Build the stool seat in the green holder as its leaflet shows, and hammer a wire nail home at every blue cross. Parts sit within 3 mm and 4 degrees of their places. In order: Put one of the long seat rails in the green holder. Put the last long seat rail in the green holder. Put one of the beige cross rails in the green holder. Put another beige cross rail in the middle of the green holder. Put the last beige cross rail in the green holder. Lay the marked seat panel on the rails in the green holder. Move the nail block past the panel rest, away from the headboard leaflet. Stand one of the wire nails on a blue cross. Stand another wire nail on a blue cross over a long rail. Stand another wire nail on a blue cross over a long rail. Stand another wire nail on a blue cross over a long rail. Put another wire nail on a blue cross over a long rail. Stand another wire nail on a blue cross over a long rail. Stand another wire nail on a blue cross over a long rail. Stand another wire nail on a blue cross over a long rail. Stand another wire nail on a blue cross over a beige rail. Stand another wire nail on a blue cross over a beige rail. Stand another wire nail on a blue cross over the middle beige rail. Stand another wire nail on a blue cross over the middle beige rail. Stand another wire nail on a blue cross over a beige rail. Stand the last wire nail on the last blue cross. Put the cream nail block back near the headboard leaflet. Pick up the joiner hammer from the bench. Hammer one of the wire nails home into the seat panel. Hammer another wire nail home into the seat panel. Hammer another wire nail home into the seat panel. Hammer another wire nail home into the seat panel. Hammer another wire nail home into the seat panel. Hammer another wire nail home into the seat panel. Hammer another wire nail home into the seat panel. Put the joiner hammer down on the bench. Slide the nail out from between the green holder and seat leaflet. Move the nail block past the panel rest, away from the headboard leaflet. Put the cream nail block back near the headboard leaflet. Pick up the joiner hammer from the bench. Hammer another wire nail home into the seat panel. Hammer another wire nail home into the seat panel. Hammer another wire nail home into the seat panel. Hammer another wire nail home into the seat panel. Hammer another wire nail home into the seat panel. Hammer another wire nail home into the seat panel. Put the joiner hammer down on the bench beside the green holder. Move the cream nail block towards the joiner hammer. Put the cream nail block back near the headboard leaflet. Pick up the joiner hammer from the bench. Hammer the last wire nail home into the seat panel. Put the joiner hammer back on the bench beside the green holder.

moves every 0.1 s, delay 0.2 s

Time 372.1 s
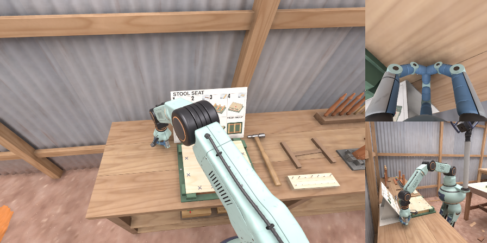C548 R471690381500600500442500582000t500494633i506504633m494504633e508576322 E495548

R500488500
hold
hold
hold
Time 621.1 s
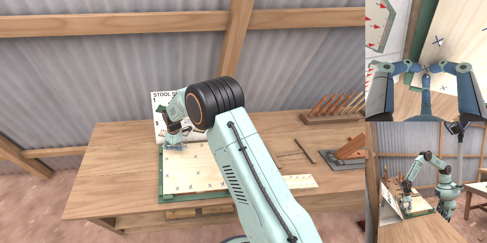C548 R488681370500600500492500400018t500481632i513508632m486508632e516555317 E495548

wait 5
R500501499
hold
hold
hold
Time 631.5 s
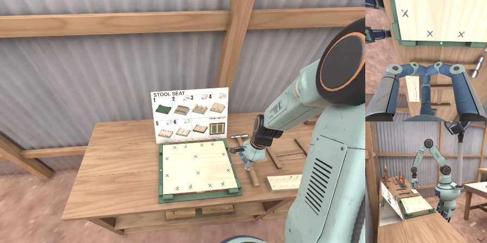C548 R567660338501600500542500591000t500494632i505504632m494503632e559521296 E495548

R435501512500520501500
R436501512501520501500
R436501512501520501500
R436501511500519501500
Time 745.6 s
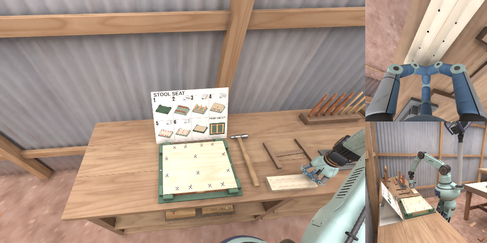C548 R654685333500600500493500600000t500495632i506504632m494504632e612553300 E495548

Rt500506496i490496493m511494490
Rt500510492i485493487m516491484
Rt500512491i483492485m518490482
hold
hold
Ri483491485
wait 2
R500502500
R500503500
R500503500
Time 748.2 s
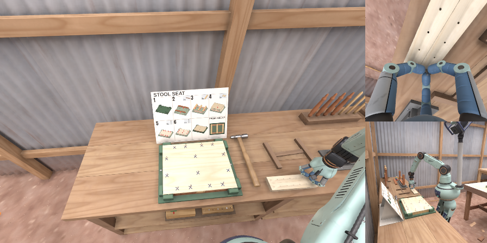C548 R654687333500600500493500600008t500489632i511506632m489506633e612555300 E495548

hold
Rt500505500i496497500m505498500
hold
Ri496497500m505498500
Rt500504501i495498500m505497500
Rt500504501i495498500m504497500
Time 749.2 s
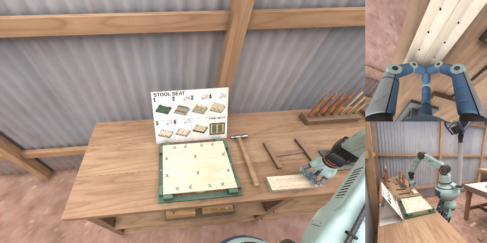C548 R654687333500600500493500600000t500493634i507504634m493504634e612555300 E495548

Rt500503498i495497497m505496497
hold
Rt500504498
Ri494498497
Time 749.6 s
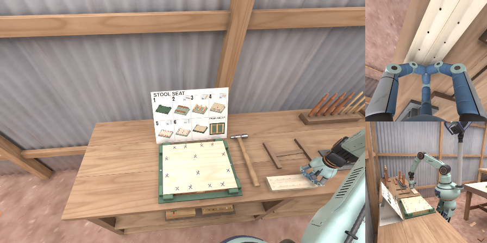C548 R654687333500600500493500600000t500492633i507503633m494504633e612555300 E495548

Rt500508495i488495492m510494492
Rt500515489i481490482m518489483
Rt500520483i475486473m524485473
hold
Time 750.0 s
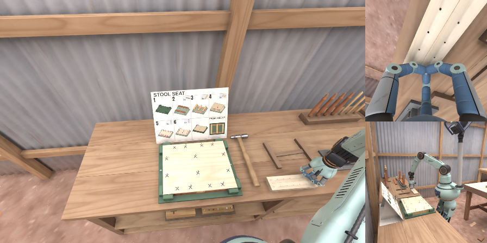C548 R654687333500600500493500600000t500492633i507503633m494504633e612555300 E495548

R500499500
R500497500
R500495500
R500495500
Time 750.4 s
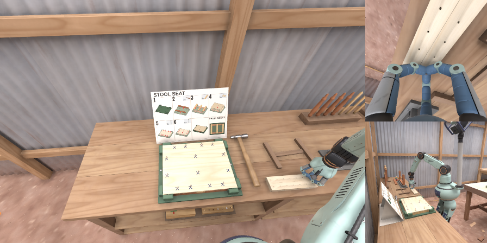C548 R654687333500600500493500600000t500494632i506503633m495504632e612555300 E495548

R500496500
hold
hold
hold
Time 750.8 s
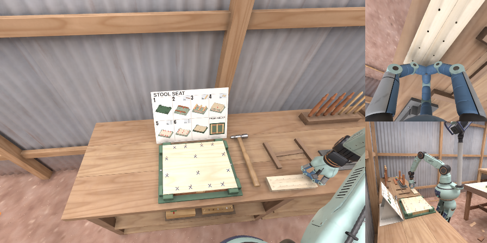C548 R654685333500600500493500600000t500494632i506503633m495504632e612553300 E495548

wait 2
R500493500
R500484500
R500474499
R499466500
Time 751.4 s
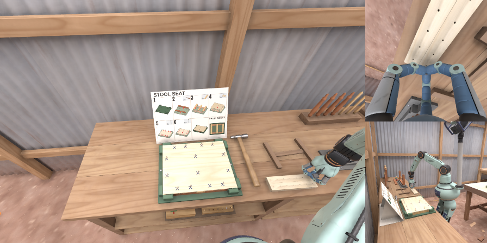C548 R654683333500600500493500600000t500494632i506503633m495504632e611553299 E495548

R495455500500498500500
R486452501499493500500
R466467502499484500500
R445487504499475501500
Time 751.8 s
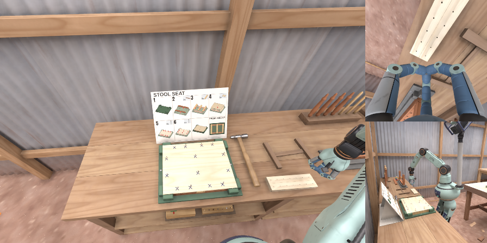C548 R653669333501600501492499600000t500494632i506503633m495504632e606542295 E495548

R436497505500470501500
R434499504500469501500
R435500503500470501500
R435500504500470501500
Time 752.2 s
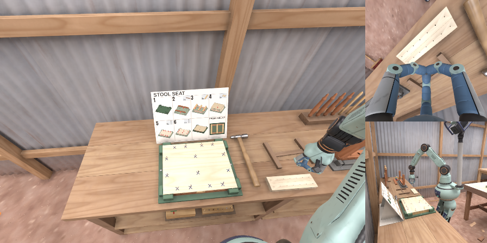C548 R629660334501600500454500589000t500494632i506503633m495504632e593530294 E495548

R435500504500470501500
R435500504500470501500
R435501504500470501500
R435500504500470500500
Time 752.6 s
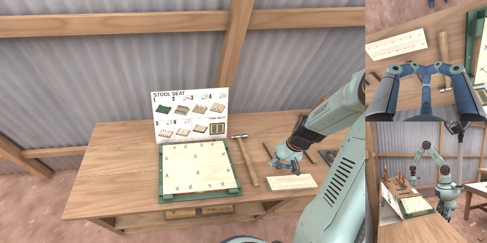C548 R600660335501600500419500559000t500494632i506503633m495504632e578524295 E495548

R435500504500470500500i476486472m523485475
R436502504499471501500
R442509505499473501500
R452517504500478501500
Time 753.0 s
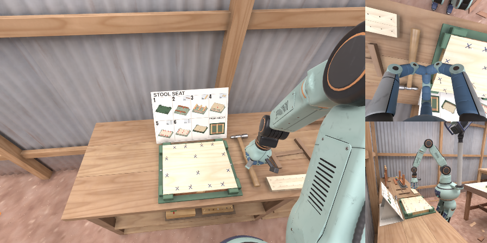C548 R572660337501600500402501517000t500494632i506503633m495504632e563521296 E495548

R472526502500487502500
R491532501
R500529501
R501522501
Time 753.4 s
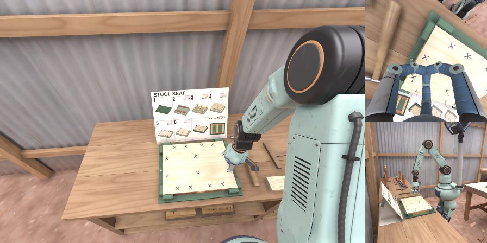C548 R555669337500600500400500490000t500494632i506503633m495503632e554525302 E495548

R500512500
R500504500
hold
hold
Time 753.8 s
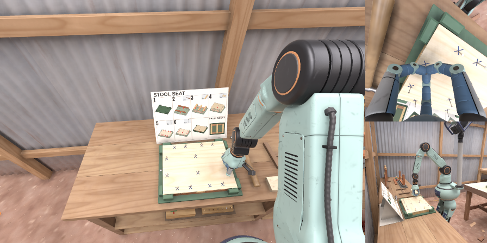C548 R555676337500600500400500490000t500494632i506503633m495503632e554532309 E495548

hold
R500505501
R500510501
R500509501
R500507500
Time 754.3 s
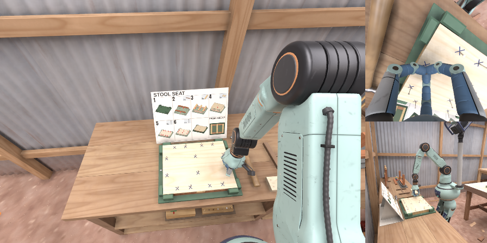C548 R555678338500600500400500491000t500494632i506503633m495503632e554532310 E495548

R500508500
R500510500
R501512499i476486474m524486474
R501513499
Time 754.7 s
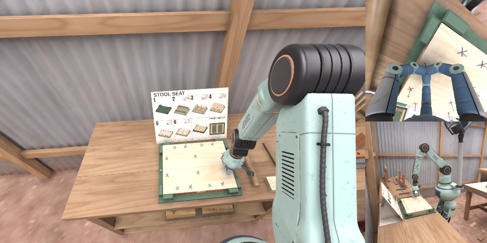C548 R555680338500600500400500491000t500494632i506503632m495504632e554534312 E495548

hold
hold
hold
hold
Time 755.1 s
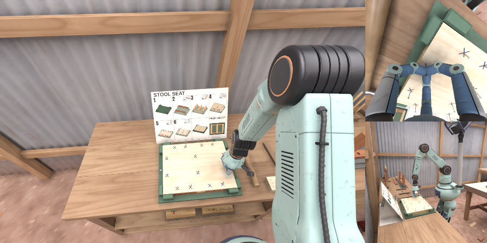C548 R555680339500600501400500490000t500494631i506503631m495504631e554535312 E495548

hold
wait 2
R500512499
hold
R499513499
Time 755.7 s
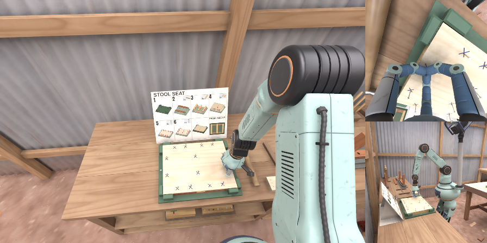C548 R555680339500600501400500491000t500494631i506503631m495504631e554535312 E495548

hold
R500513499
hold
hold
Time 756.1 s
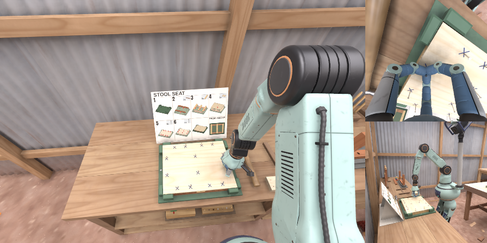C548 R555680339500600501400500491000t500494631i506503631m495504631e554535313 E495548

hold
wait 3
R500514499
hold
Rt500518486i476487477m523485477
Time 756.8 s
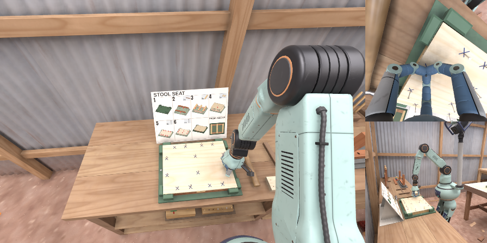C548 R555680339500600501400500490000t500494631i506503631m495504631e554535313 E495548

hold
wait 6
R500515499
hold
hold
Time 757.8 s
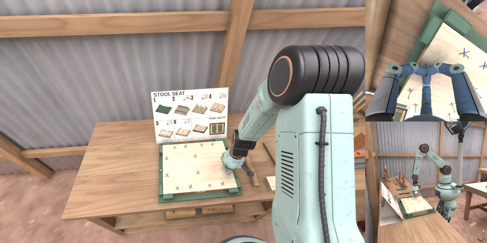C548 R555681339500600501400500490000t500494631i506503631m495504631e554535313 E495548

Ri477487477m523486476
hold
hold
R499513498
hold
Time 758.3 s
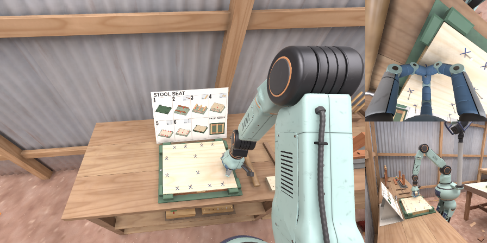C548 R555681339500600501400500491000t500494631i505503630m495504631e554535313 E495548

hold
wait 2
R500514498
hold
R499515498
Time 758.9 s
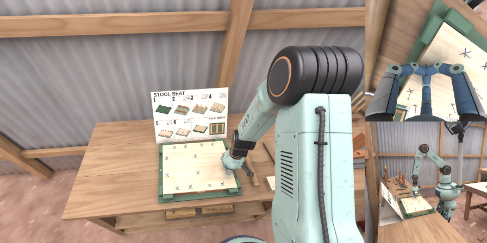C548 R555681339500600501400500491000t500494631i505503630m495504631e554535313 E495548

hold
hold
hold
hold
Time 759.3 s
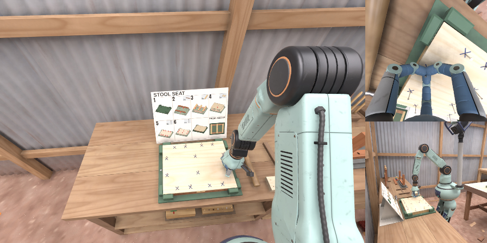C548 R555681339500600501400500491000t500494630i506503630m495504631e554535313 E495548

hold
hold
R500515498
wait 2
R499516498
hold
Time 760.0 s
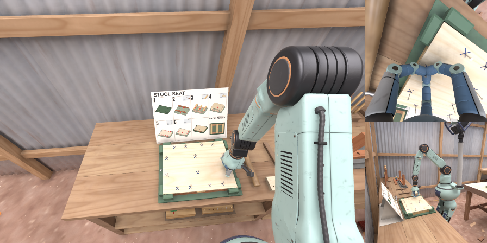C548 R555681339500600501400500491000t500494630i506503630m495504631e554536313 E495548

hold
R500517498
hold
hold
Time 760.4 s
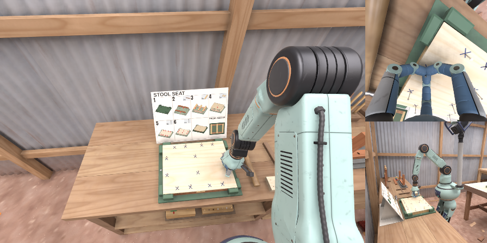C548 R555681339500600501400500491000t500494630i506503630m495504630e554536313 E495548

R499517498
hold
hold
hold
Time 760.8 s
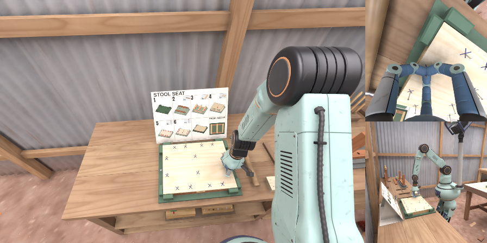C548 R555681339500600501400500491000t500494630i506503630m495504630e554536313 E495548

hold
R500513498
R500509499
R500506499
R500503500
R500502500
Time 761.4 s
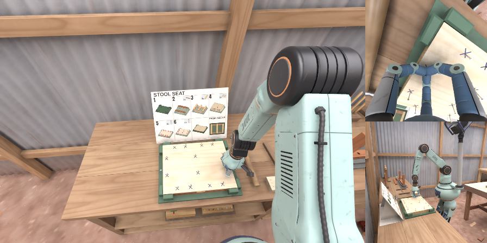C548 R555681339500600500400500491000t500494631i506503630m495504631e554535313 E495548

R500502500
Ri477487476
R500502500
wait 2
R500500500
hold
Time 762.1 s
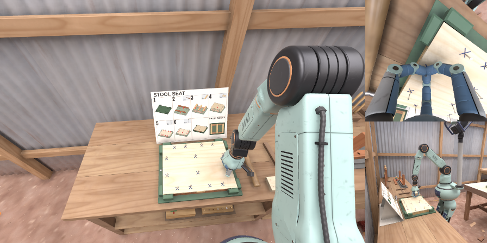C548 R555681338500600500400500490000t500495631i505503631m495504631e554535312 E495548

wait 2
Rt500511491i484491486m516490486
Rt500502499i497498498m503498498
Rt500498500i501501500m498501500
Rt500495500i504503500m496502500
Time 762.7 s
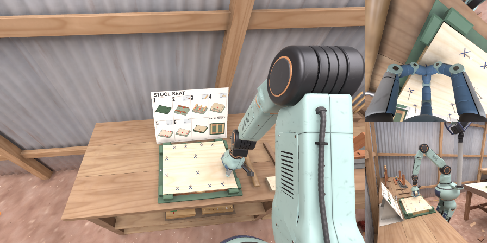C548 R555681338500600500400500491000t500494632i505503631m495504632e554535312 E495548

Rt500491500i507506500m492504500
Rt500489500i509507501m490504500
Rt500493500i508506501m493503500
Rt500498500i503502501m497501501
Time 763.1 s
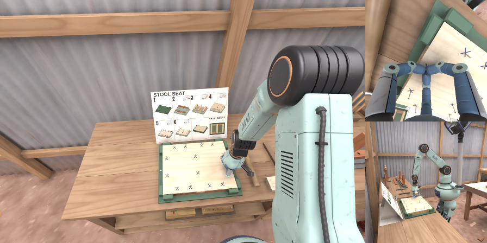C548 R555681338500600500400500491008t500487632i510506631m490506632e554535312 E495548

hold
Ri499499500
Rt500501500i499498500m501500500
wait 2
R500493500
R501484500
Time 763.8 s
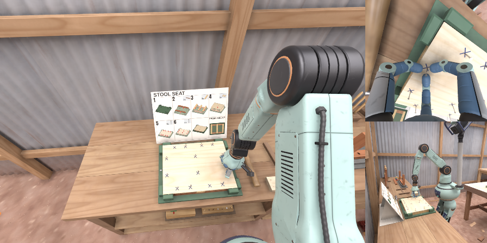C548 R555681338500600500400500491017t500484632i514508632m486508633e554535312 E495548

R502474499
R505468499
R511468501
R516473502
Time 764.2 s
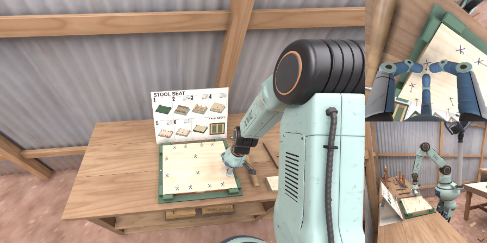C548 R556674338500600500400500491017t500484632i514508632m486508633e554530307 E495548

R515479502
R511485501
R506493500
hold
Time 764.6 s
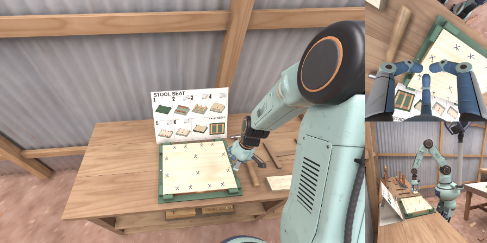C548 R561662339500600500400500491017t500484632i514508632m486508633e557522298 E495548

hold
hold
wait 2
R500500500t500492506i506504506m493503506
Rt500474514i524514515m476514515
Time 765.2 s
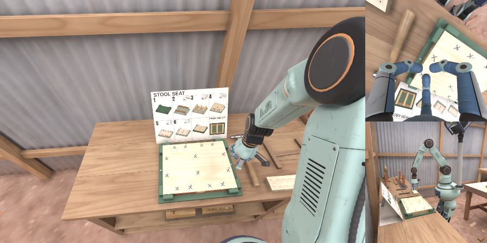C548 R563660339500600500400500491017t500484632i514508632m486508633e557521297 E495548

Rt500453516i543525516m457524516
Rt500446509i545526509m456526509
Rt500463501i536521499m464521499
Rt500478496i520512496
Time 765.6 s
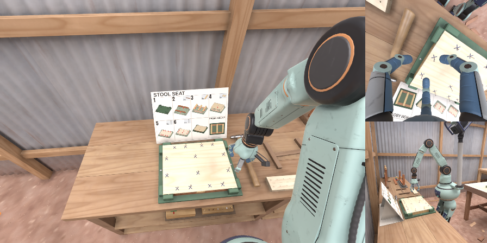C548 R563660339500600500400500491065t500459646i535520647m465520647e557521297 E495548

Rt500491497
Rt500495499
hold
hold
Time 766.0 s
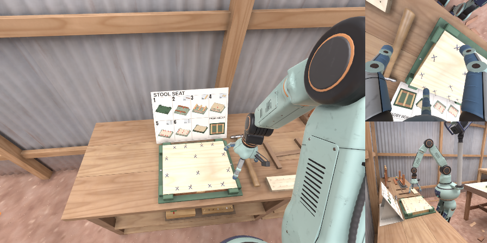C548 R563660339500600500400500491142t500419646i571541647m430541647e557521297 E495548

R501500498500506500500t500506500i494497500m506497500
R502500496500513500500t500513500i489494500m511494500
R504500494500520500500t500512500i490494500m510494500
R505500492500525499500t500510500i490494500m510494500
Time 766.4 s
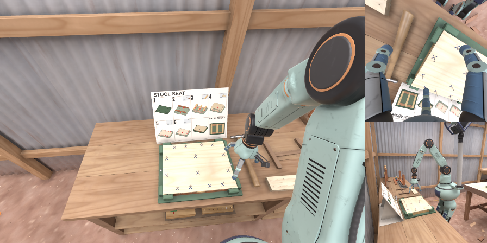C548 R563660338500600500400500497141t500421647i568539647m433539647e557521297 E495548

R506500491500530499500t500506500i491495500m509495500
R506500490500533500500t500505500i496498500m504497500
R506500489500534500500t500505500i496498500m504498500
R506500489500534500500t500497500i498498500m502498500
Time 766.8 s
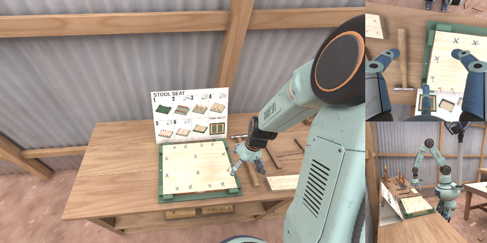C548 R565660335500600500407500537113t500434647i555532647m445532647e558520296 E495548

R506500490500534500500t500498500i494496500m506496500
R507500489500534500500t500503500i499499500m501499500
R507500489500534500500t500504500i498499500m502499500
R506500490500533500500t500506500i497498500m503499500
